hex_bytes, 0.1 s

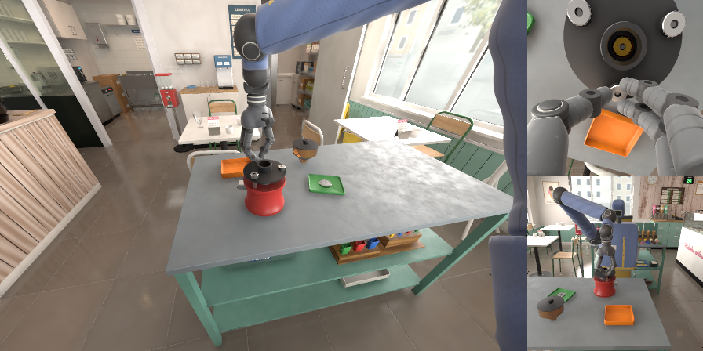R -22 307 583, 0 100 0, -87 0 -49, 7, tips 0 -15 176, 15 15 177, -15 14 177. Camera 1336, 0 57 82, 100 0 0

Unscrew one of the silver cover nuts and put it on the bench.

7F87FE7FF8137F85A9FFF800800800800800800800800800
